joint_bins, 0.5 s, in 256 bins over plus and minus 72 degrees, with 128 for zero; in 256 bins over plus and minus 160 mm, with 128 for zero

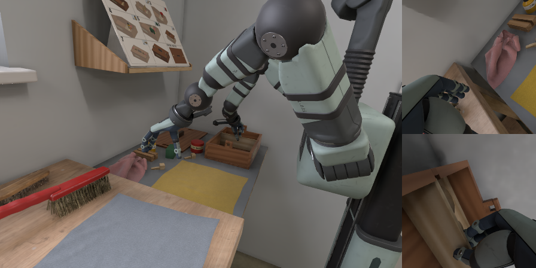R joints 128 -5 -13 107 37 -28 63, 407 -414 863, -29 -11 -95, 1 -99 11, 2, tips 13 31 104, 20 45 105, 5 46 105, -8 36 47. L joints 152 34 35 121 45 1 -13, 496 203 986, 0 0 -100, -100 0 0, 81, tips 13 10 103, 18 -89 104, 3 -89 105, -11 -90 102. Torso joints 664. Base. Camera 188 735 1259, 33 -89 -32, -92 -38 10

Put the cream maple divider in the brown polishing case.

128 128 128 128 128 128 128 42 128 122 128 128 135 128 128 135 128 128 127 130 128 128 128 128 128 128 128 255 128 128 128 128 128 128 128 128 128 128 128 128 128 128 128 128
